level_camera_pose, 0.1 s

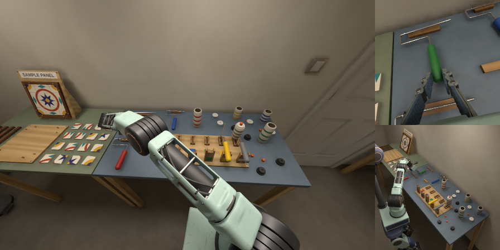R -354 634 576, 6 82 57, 100 -3 -5, 27. Base. Camera 675, 0 72 70, 100 0 0
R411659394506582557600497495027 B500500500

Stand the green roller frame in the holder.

R421653391516581557599484495016
